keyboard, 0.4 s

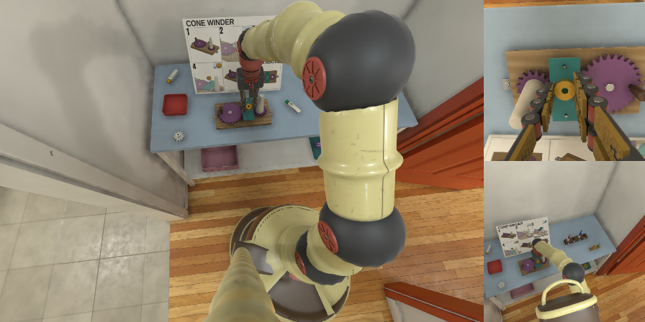R 31 681 512, 0 100 0, -99 0 -12, 25. Camera 787, 0 93 36, 100 0 0

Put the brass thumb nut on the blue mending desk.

> d7 f33 s62 x25
